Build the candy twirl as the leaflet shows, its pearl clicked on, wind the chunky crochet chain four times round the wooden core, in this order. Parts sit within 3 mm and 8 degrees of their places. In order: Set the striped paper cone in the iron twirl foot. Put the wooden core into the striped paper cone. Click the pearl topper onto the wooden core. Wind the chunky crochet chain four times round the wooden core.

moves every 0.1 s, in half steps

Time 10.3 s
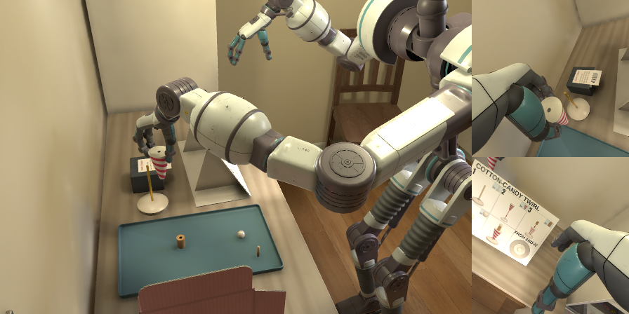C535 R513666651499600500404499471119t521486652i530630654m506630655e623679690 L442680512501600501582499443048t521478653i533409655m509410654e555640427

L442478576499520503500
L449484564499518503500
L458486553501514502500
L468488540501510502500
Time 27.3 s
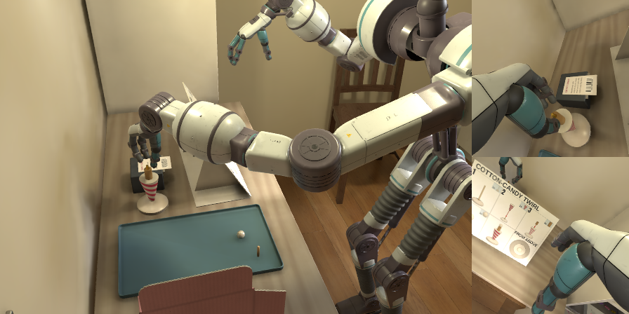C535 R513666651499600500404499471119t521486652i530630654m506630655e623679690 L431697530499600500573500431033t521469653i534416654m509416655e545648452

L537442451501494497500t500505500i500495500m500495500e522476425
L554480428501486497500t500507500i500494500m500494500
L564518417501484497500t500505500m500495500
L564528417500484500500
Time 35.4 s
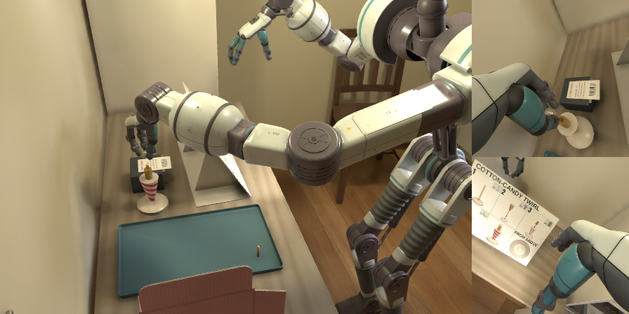C535 R513666651499600500404499471119t521486652i530630654m506630655e623679690 L429692530500600501573500431015t521462653i534430654m508424654e543643452

hold
L501512502
L501522502
L503528501
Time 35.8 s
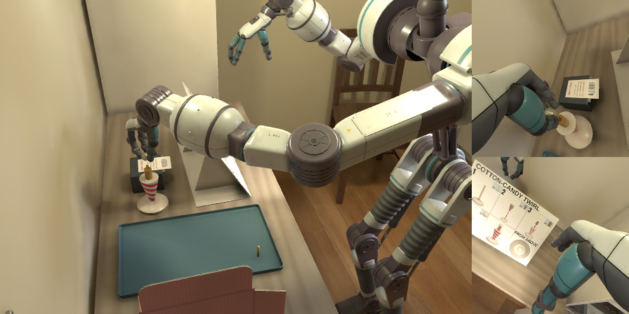C535 R513666651499600500404499471119t521486652i530630654m506630655e623679690 L430695530500600501573500431015t521462653i534430654m508424654e544644452

L503522501
L502520499
L502516499
L500516500
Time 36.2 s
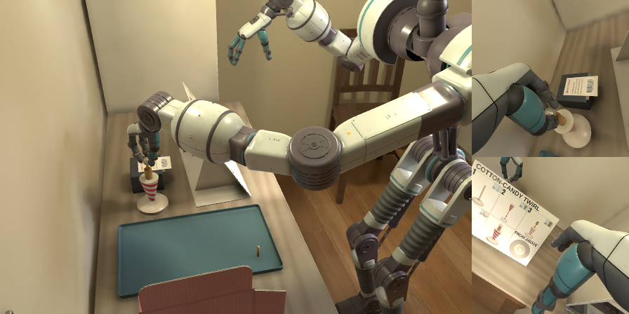C535 R513666651499600500404499471119t521486652i530630654m506630655e623679690 L430699530500600501573501431015t521462653i534430654m508424654e544647452

L500516500
L500516500
L500514500
hold
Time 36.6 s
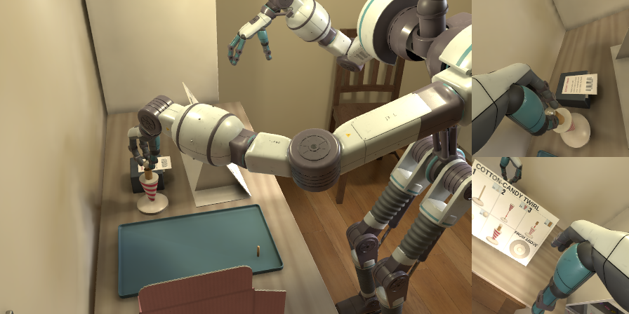C535 R513666651499600500404499471119t521486652i530630654m506630655e623679690 L430702530500600501573500431015t521462653i534430654m508424654e545648453

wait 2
L500500500
Lt499490498i499504499
L500506500t500484495i498507498m500508497
L500512500t501480494i498509497m500510496
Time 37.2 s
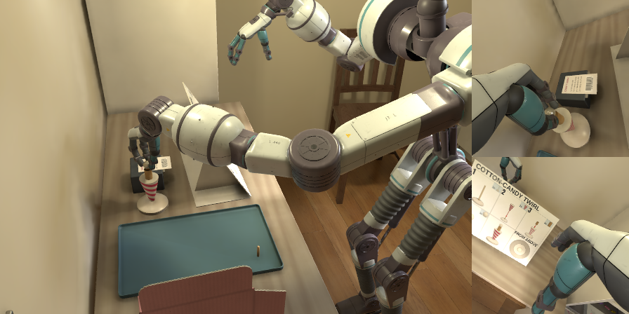C535 R513666651499600500404499471119t521486652i530630654m506630655e623679690 L430703530500600501573501431014t521461653i534430654m509424654e545648453

L500516500t501479494i498510497m500511496
L500520500t502477492i498511496m499513495
L500524500t502474491i498512495m499514494
L499528498t503471490i497512495m499515494
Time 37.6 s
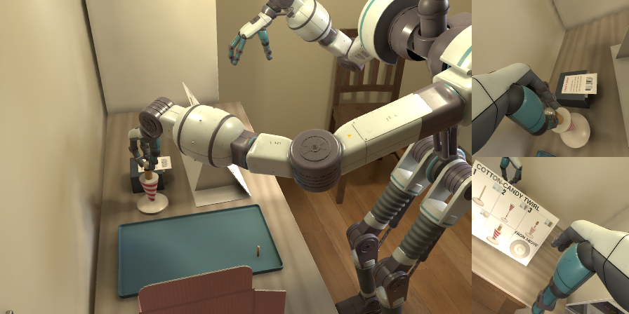C535 R513665651499600500404499471119t521486652i530630654m506630655e623679690 L430703531499600501573501431012t520461653i534432654m508424654e545649453

L499528498t504470489i497512495
L499530498
L499532498
hold
L497532499
L497534499
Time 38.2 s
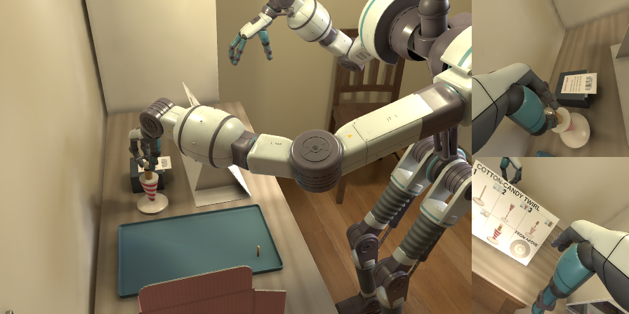C535 R514665651499600500404499471119t521486652i530630654m506630655e623679690 L430704531499600501573501431012t520461653i534433654m508424653e545650454

hold
hold
L496510500499500498500t504475492i498509497m500512496
L497512499t503478493i498508497m500511496
L497510499499500498500t503480494i498507497m500510496
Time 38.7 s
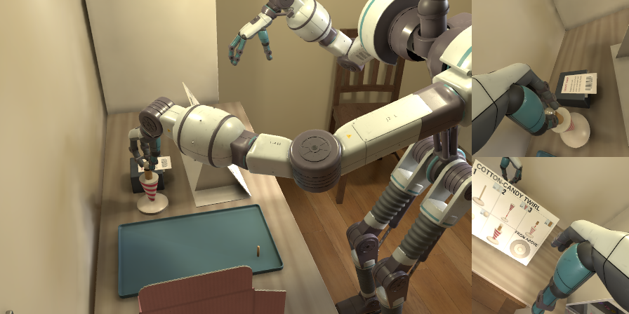C535 R513666651499600500404499471119t521486652i530630654m506630655e623679690 L430703531499600500573501431012t521461653i534433654m509424654e545649454

L499504498t502482495m500509497
Lt502483495i498506497m500509497
Lt502484496i498506498m500508497
Lt502485496
hold
L500504500i499506498
L498500501t502486496
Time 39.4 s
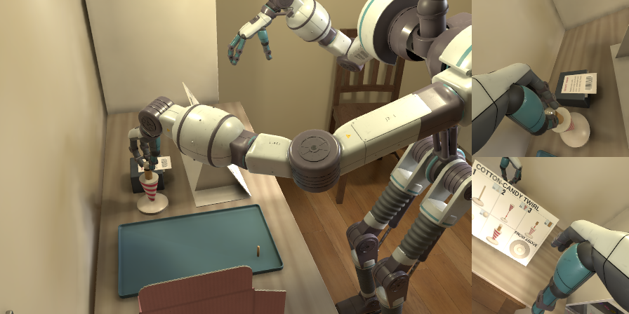C535 R513665651499600500404499471119t521486652i530630654m506630655e623679690 L430703531500600500573500431013t521461653i534432654m509424654e545649453

L498496501
Li498505498
L500496500
Lt501486496
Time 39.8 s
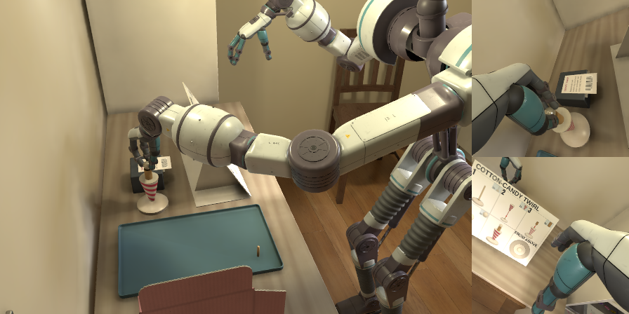C535 R513665651499600500404499471119t521486652i530630654m506630655e623679690 L430703531500600500573500431013t521461653i534431654m509424654e545649453

hold
hold
L502500499
hold
hold
L500498500
L500500500
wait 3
Lt501487496m499508497
Lt500494499i499503499m500504499
Lt500501500i500499500m501500500
Lm500499500
Li500499500
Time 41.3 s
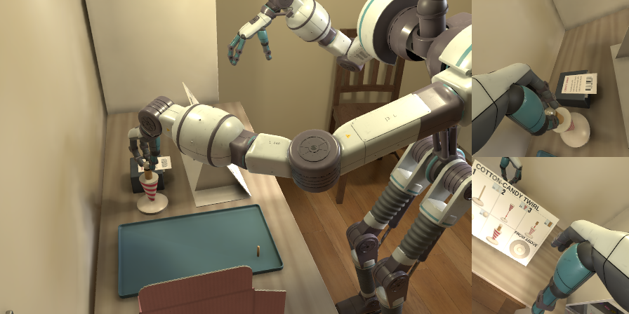C535 R513666651499600500404499471119t521486652i530630654m506630655e623679690 L430703531500600500573500431017t521463653i534430655m509422655e545649453

Lt500501500i500499500m500499500
Li500498500m500498500
Lt500505500i500494500m500495500
Lt500508500i500487500m500490499
Li500485500m500492500
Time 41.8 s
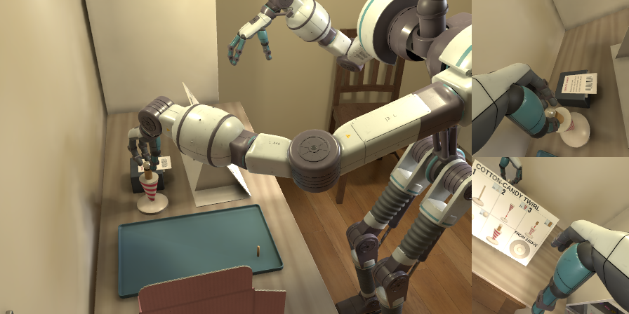C535 R513666651499600500404499471119t521486652i530630654m506630655e623679690 L430703531500600500573500431031t521469653i534420655m509415654e545649453

Lt500503500i500490500m500497500
Li500496500
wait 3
Ri499500500m500498500
Ri497500500m500476498
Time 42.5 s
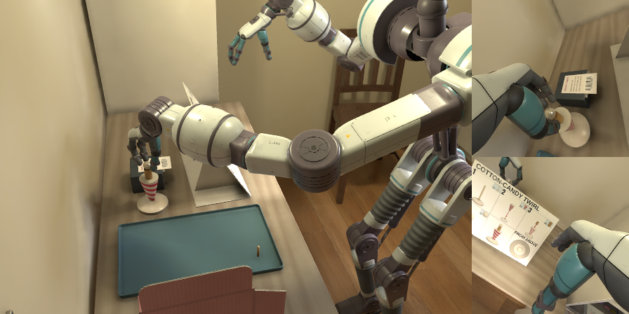C535 R513666651499600500404499471119t521486652i529630654m506628654e623679690 L430703531500600500573500431037t521470653i534413655m509414655e545649453

Ri494500500m500446482
Ri493500499m502434454
Rm503452449
Rm502480464
